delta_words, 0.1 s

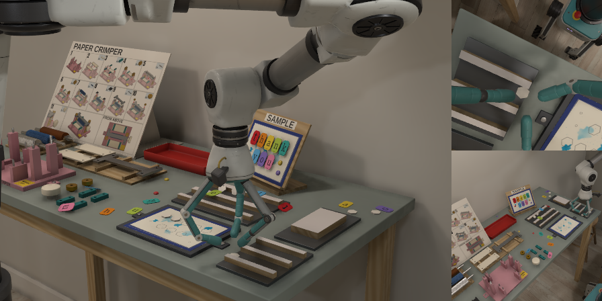R 9 499 1004, 1 100 -1, -72 1 69, 34, tips 0 -23 167, 20 11 167, -20 11 167. Base. Camera 510, 0 29 96, 100 0 0

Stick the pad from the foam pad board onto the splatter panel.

R right 2 up 1 near 1 tipnear 1 tipright 2 open 1t500500500i500500500m499500500 B500500500
